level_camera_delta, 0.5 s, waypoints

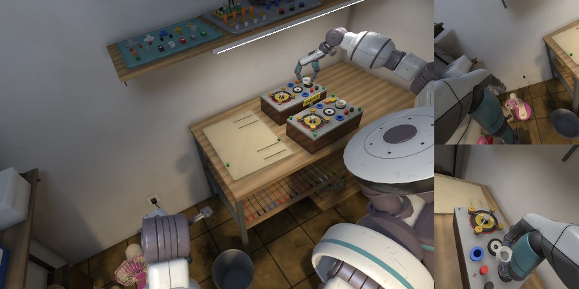R 384 765 1242, -1 100 -1, -93 -1 38, 35, tips 21 27 153, 34 83 155, 9 83 155. L -232 651 308, 0 100 0, 69 0 -72, 119, tips 21 14 152, 30 -130 154, 6 -130 154. Base. Camera 944, -11 69 72, 99 16 0

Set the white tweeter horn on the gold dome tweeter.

R523524529501504499486t501508499i500495499m500497499 L500500500 B500500500
